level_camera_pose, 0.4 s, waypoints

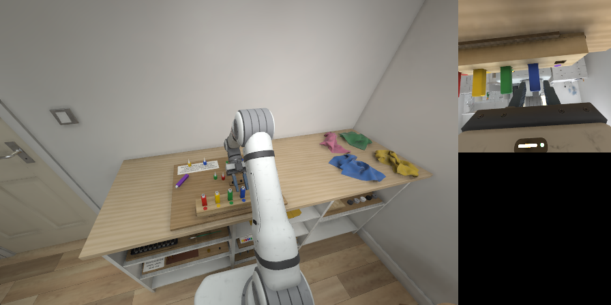R 61 568 456, 21 53 -82, 97 -1 24, 36. Base. Camera 679, 0 62 79, 100 0 0
R515642364521553418597499524036 B500500500

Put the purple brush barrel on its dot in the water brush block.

R508638373530562428595481523036
